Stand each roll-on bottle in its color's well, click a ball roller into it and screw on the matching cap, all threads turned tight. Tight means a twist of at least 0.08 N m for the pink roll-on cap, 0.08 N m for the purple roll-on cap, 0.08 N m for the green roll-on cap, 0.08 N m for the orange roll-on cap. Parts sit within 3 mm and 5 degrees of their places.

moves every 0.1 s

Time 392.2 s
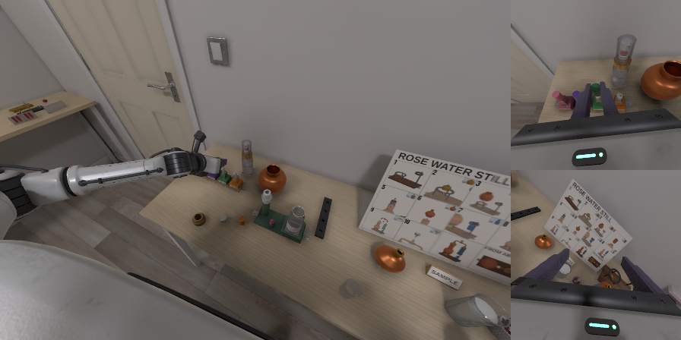C545 R646573253526555579591459498128e593593166 L466620380524563574595500469021e387562293 E520546

L501511500
L501514500
L500514501501499500500
L499514500
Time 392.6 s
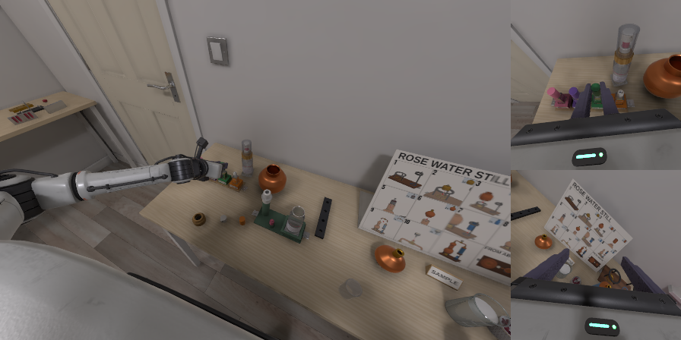C545 R646573253526555579591459498128e593593166 L467626381523563574595500470021e389565293 E520546

L500511500500500500500
L500506500
hold
hold
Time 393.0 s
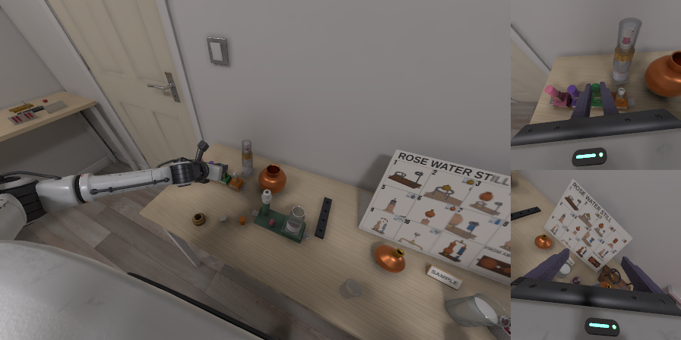C545 R646573253526555579591459498128e593593166 L467628381523563574595500470021e389566293 E520546

L500502500500500501515
hold
hold
hold
